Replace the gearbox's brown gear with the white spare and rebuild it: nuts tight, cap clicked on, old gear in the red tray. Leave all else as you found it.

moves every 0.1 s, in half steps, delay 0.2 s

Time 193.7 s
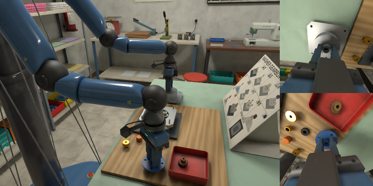C526 R508622368500600500547500412023e431554389 L537620497500600500466500406034e459547502

R508442562
R512442583500500500500
R513442599
R514444607
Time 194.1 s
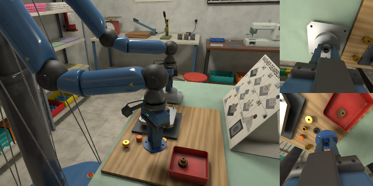C526 R509609379500600500547500412023e430554392 L537620497500600500466500406034e459547502

R516448611
R516450611
R516456611
R516466609
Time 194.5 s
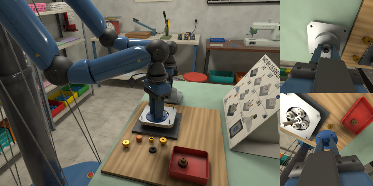C526 R513597403500600500547500412023e433553399 L537620497500600500466500406034e459547502

R513478595
R511486577
R507496552
R503504530
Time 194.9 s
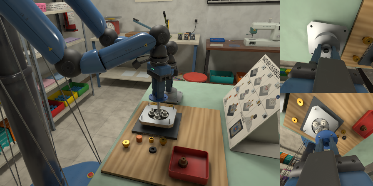C526 R516591425500600500547500412023e439550408 L537620497500600500466500406034e459547502

R501508512
R500508502
R498508500
R498508500
